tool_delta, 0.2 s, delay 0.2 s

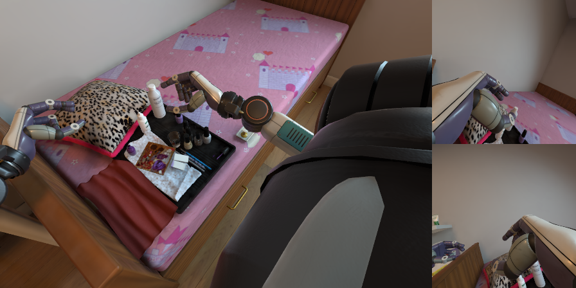R -118 340 396, -95 30 -11, -25 -49 83, 25, tips 15 17 122, 15 78 123, 6 36 87, -9 32 78, -19 32 70. L -331 343 335, 62 38 69, 62 29 -73, 36, tips 15 -22 122, 24 -72 123, 6 -72 123, -9 -31 78, -18 -32 70. Camera 682, 0 81 59, 100 0 0

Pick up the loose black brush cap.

R480470523526484486501t500500500i500500500m500500500r500500500l501500500 L500471531485484513501t500500500i500500500m500499500r500500500l501500500
